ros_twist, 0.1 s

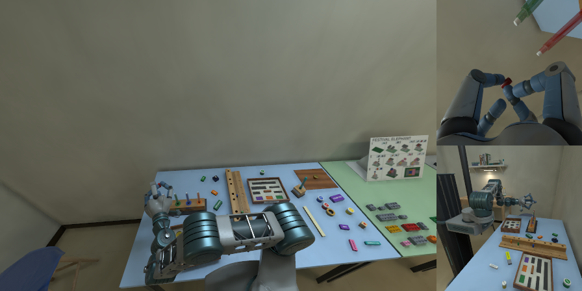R 483 420 987, 94 33 0, -33 94 0, 3, tips 0 -25 157, 21 0 124, 0 -3 145, -21 0 125. Base. Camera 26 156 1571, 79 -6 -61, -8 -100 0

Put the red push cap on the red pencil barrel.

twist: {linear: {x: -0.002, y: 0.003, z: -0.082}, angular: {x: 0.00, y: 0.00, z: 0.00}}
gripper: {position: 0.000}
thumb: {thumb_x: 0.000, thumb_y: 0.000, thumb_z: 0.000}
index: {index_x: 0.000, index_y: 0.000, index_z: 0.000}
middle: {middle_x: 0.000, middle_y: 0.000, middle_z: 0.000}
ring: {ring_x: 0.000, ring_y: 0.000, ring_z: 0.000}
cmd_vel: {linear: {x: 0.000, y: 0.000}, angular: {z: 0.00}}
